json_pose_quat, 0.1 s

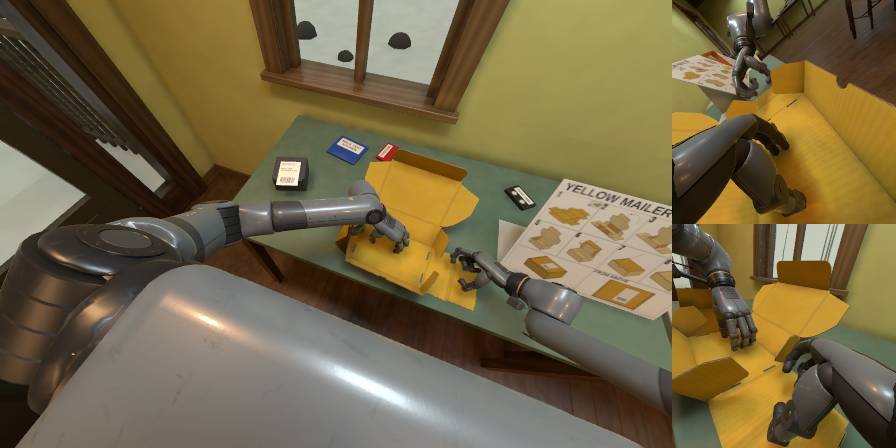R 436 -234 43, -12 51 -85, 89 44 14, 26, tips 17 17 107, 27 76 109, 6 44 75, -13 40 67. L 459 -18 18, 1 -1 -100, -1 100 -1, 62, tips 18 -4 123, 27 -81 124, 6 -85 124, -16 -87 121. Base. Head 21 60. Camera 107 25 695, 47 18 -87, 36 -93 0
{"right": {"position": [0.436, -0.234, 0.043], "rotation": [0.188, -0.493, -0.827, -0.194], "gripper": 0.026, "thumb": [0.017, 0.017, 0.107], "index": [0.027, 0.076, 0.109], "middle": [0.006, 0.044, 0.075], "ring": [-0.013, 0.040, 0.067]}, "left": {"position": [0.459, -0.018, 0.018], "rotation": [0.003, -0.003, 1.000, -0.005], "gripper": 0.062, "thumb": [0.018, -0.004, 0.123], "index": [0.027, -0.081, 0.124], "middle": [0.006, -0.085, 0.124], "ring": [-0.016, -0.087, 0.121]}, "base": [0.000, 0.000, 0.000], "head": [0.368, 1.050]}

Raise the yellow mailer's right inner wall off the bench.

{"right": {"position": [0.437, -0.256, 0.045], "rotation": [0.147, -0.391, -0.895, -0.154], "gripper": 0.027, "thumb": [0.017, 0.017, 0.108], "index": [0.026, 0.075, 0.109], "ring": [-0.013, 0.040, 0.066]}, "left": {"position": [0.458, -0.016, 0.000], "rotation": [0.000, -0.002, 1.000, -0.010], "gripper": 0.061, "thumb": [0.017, -0.009, 0.124], "index": [0.027, -0.086, 0.125], "middle": [0.006, -0.086, 0.125], "ring": [-0.017, -0.087, 0.121]}}
